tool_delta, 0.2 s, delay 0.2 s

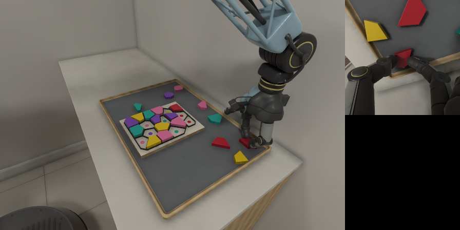R 255 402 405, 0 100 0, -14 0 99, 18, tips 0 -22 176, 30 124 157, 0 19 178, -30 125 157. Camera 444, 1 62 79, 100 -2 0

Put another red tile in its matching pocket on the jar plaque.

R501500501500500500482t500507500i500500501m500495500r500500500
